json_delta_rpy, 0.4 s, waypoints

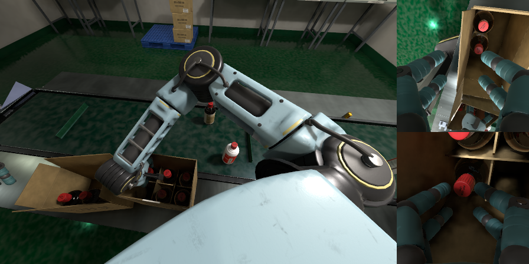R 363 67 964, 34 -9 -94, -73 60 -32, 28, tips 19 -22 131, 19 22 131, -19 22 131, -19 -22 131. L 409 373 1141, -17 1 -98, 93 -34 -17, 44, tips 18 30 131, 19 -30 131, -19 -30 131, -19 30 131. Base. Head -30 56. Camera 115 -33 1488, 48 -28 -83, -50 -87 0

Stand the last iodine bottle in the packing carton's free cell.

{"right": {"position": {"x": -1.1, "y": -0.7, "z": 7.7}, "rotation": {"roll": -0.1, "pitch": 0.1, "yaw": 0.0}, "grip": 0.34, "thumb": {"thumb_x": 0.0, "thumb_y": -8.0, "thumb_z": 0.0}, "index": {"index_x": 0.0, "index_y": 8.0, "index_z": 0.0}, "middle": {"middle_x": 0.0, "middle_y": 8.0, "middle_z": 0.0}, "ring": {"ring_x": 0.0, "ring_y": -8.0, "ring_z": 0.0}}, "left": {"position": {"x": 0.2, "y": 0.0, "z": 0.0}, "rotation": {"roll": 0.1, "pitch": 0.0, "yaw": 0.0}, "grip": 0.40, "thumb": {"thumb_x": 0.0, "thumb_y": 0.5, "thumb_z": -0.1}, "index": {"index_x": 0.0, "index_y": -0.4, "index_z": -0.1}, "middle": {"middle_x": 0.0, "middle_y": -0.1, "middle_z": 0.0}, "ring": {"ring_x": 0.0, "ring_y": 0.1, "ring_z": 0.0}}, "base": {"forward": 0.0, "left": 0.1, "turn_left": 0.0}, "head": {"pan": 0.1, "tilt": 0.0}}
